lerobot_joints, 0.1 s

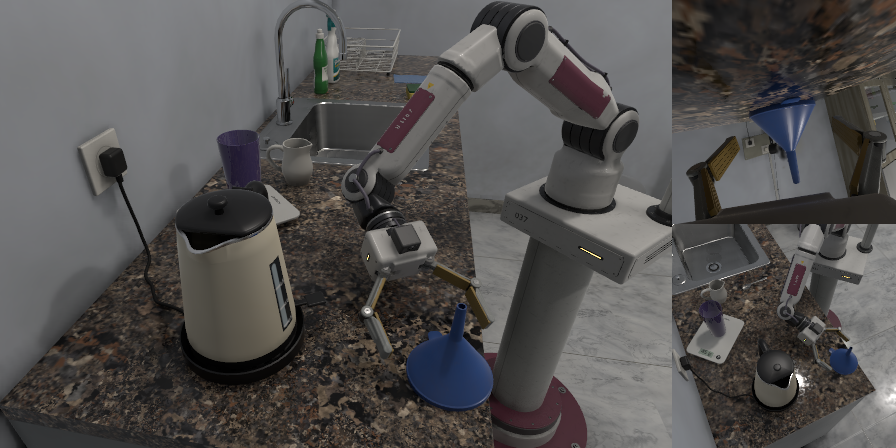R joints 6 51 85 -100 -69 -133, 670 183 951, 23 90 -37, -97 25 0, 144. Camera 1021 456 1412, -47 -70 -54, -83 56 -1
{"j1.pos": 6.4, "j2.pos": 51.4, "j3.pos": 85.1, "j4.pos": -100.0, "j5.pos": -69.2, "j6.pos": -133.1, "grip.pos": 100}

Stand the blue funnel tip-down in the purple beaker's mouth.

{"j1.pos": 4.1, "j2.pos": 53.5, "j3.pos": 84.8, "j4.pos": -97.6, "j5.pos": -67.2, "j6.pos": -134.8, "grip.pos": 100}
